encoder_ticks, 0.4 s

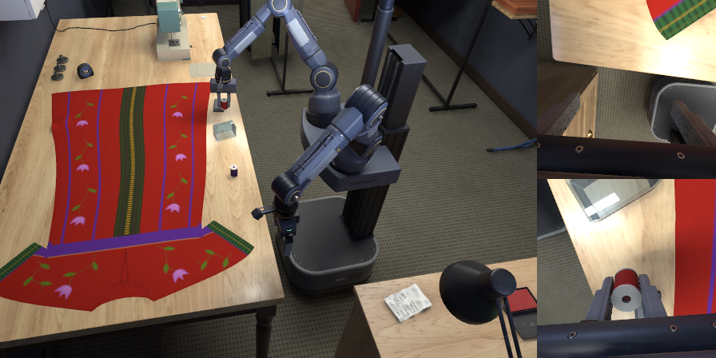R joints 26 33 17 97 -36 52 -68, 469 -328 891, 0 1 -100, 98 -20 0, 29. L joints 31 24 -1 93 -20 54 -21, 415 463 924, 0 0 -100, 0 -100 0, 110. Torso joints 515. Base. Camera 683 1212 1980, -19 -68 -71, -97 24 4
2347,2422,2236,3154,1633,2645,1277,29,2398,2320,2033,3108,1816,2660,1809,110,515,0,0,2048

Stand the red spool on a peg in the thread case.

2468,2444,2231,3035,1664,2679,1096,0,2397,2320,2033,3109,1815,2660,1809,110,515,0,0,2048
